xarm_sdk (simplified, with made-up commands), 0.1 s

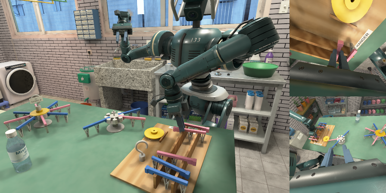R 310 -289 391, 56 56 -61, 71 -71 0, 30. L 373 185 71, -13 23 -96, -88 -48 0, 9. Base. Camera 896 559 462, -61 -70 -37, -74 67 -4
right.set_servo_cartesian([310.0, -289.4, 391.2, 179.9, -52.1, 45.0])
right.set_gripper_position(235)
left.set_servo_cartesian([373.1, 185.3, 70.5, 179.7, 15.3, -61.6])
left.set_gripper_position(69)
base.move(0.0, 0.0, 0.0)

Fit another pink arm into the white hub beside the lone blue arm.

right.set_servo_cartesian([309.9, -289.3, 391.1, 179.9, -52.1, 44.9])
left.set_servo_cartesian([373.1, 185.3, 75.6, 179.7, 15.2, -61.6])
left.set_gripper_position(0)
base.move(0.0, 0.1, 0.0)
